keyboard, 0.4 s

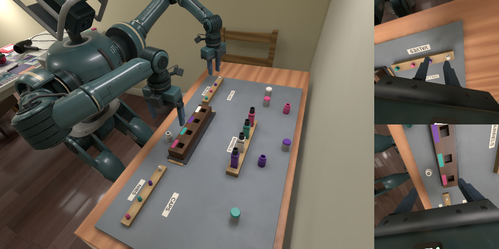R -115 460 541, 0 100 0, 90 0 -44, 97. L 71 509 917, 0 100 0, 80 0 60, 34. Base. Camera 604, -7 67 74, 99 11 0

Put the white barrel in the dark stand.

R> d34 s9 i1 e12 l3 x58 L> d8 f5 w7 e15 x5
